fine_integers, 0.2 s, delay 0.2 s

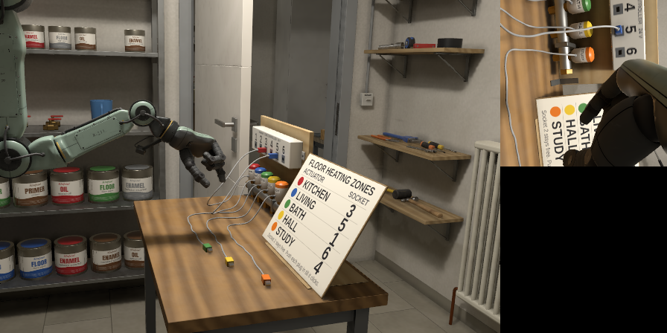R 479 -297 186, 4 -66 -75, 100 0 5, 24, tips 19 26 149, 20 86 150, 8 52 89, -13 49 80. Base. Camera -440 -1237 504, 74 64 -21, 66 -75 3
47874,-29701,18619,17982,17686,-6296,2396,1950,2602,14863,1959,8616,14976,796,5200,8913,-1342,4864,7971,0,0,0

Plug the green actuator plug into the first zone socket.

43693,-31327,11967,20767,15020,-7557,2383,1972,2633,14886,1980,8522,15040,763,5252,8949,-1341,4864,7981,-6,0,0
